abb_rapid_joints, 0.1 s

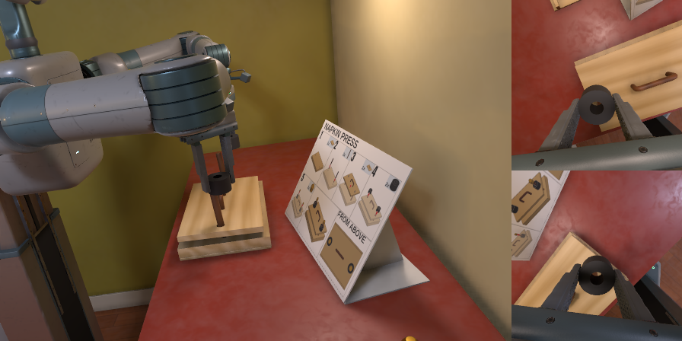R joints 94 29 -92 128 -87 88 -23, 448 -79 203, 0 0 -100, -85 -53 0, 57. L joints 99 54 -99 130 93 -85 63, 467 251 203, -1 0 -100, -21 -98 0, 57. Torso joints 753. Base. Camera 557 -965 565, -2 93 -36, 99 -3 -14
T_ROB_R: MoveAbsJ [94.4,28.7,-92.3,127.6,-87.4,87.6,-23.1], vmax, fine, tool0;
T_ROB_R: g_MoveTo 57.0;
T_ROB_L: MoveAbsJ [99.4,54.0,-99.0,129.7,93.5,-85.3,63.2], vmax, fine, tool0;
T_ROB_L: g_MoveTo 56.9;
Set_torso [753.3];
Set_base [0.0,0.0,0.0];

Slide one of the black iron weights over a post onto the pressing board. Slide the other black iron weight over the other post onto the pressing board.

T_ROB_R: MoveAbsJ [94.2,26.1,-92.3,128.1,-87.4,87.3,-20.0], vmax, fine, tool0;
T_ROB_R: g_MoveTo 46.8;
T_ROB_L: MoveAbsJ [99.3,55.7,-98.9,133.6,93.2,-85.5,65.5], vmax, fine, tool0;
T_ROB_L: g_MoveTo 46.6;
Set_torso [755.3];
Set_base [0.1,-0.1,0.0];
